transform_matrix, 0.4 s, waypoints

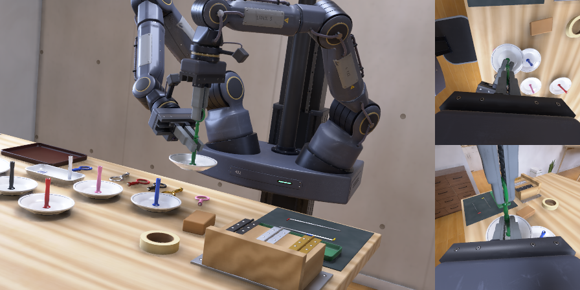R 536 -73 935, 47 80 -37, 86 -50 0, 9. L 535 -75 1006, 1 0 -100, 97 -23 1, 4. Camera 1753 424 1223, -92 -34 -21, -36 92 12
right matrix: 0.185 0.864 0.468 0.536 0.326 -0.503 0.801 -0.073 0.927 0.004 -0.374 0.935; gripper: 0.009
left matrix: 0.227 0.974 0.008 0.535 0.974 -0.227 -0.003 -0.075 -0.002 0.008 -1.000 1.006; gripper: 0.004

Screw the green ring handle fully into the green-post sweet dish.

right matrix: 0.185 0.864 0.468 0.536 0.323 -0.504 0.801 -0.074 0.928 0.003 -0.373 0.936; gripper: 0.000
left matrix: 0.919 0.395 0.004 0.535 0.395 -0.919 0.000 -0.073 0.003 0.001 -1.000 1.005; gripper: 0.000
